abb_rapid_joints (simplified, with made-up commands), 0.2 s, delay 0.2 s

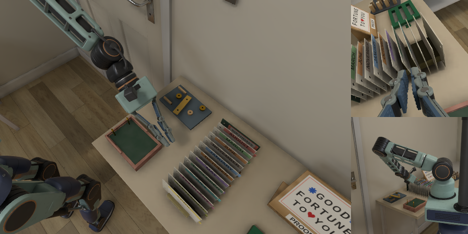R joints -3 68 -53 112 -15 14 -66, 279 -477 149, -33 -71 -62, -86 50 -11, 8. Torso joints 422. Base. Camera 56 -579 676, 49 17 -86, 35 -94 2
MoveAbsJ [-2.8,68.4,-52.6,111.6,-15.4,13.9,-65.5], v10, fine, tool0;
g_MoveTo 8.1;
Set_torso [422.3];
Set_base [0.0,0.0,0.0];

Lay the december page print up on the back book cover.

MoveAbsJ [-7.2,84.6,-54.5,104.7,-10.7,15.9,-66.4], v400, fine, tool0;
g_MoveTo 9.1;
Set_torso [423.3];
Set_base [-0.1,-0.1,0.0];
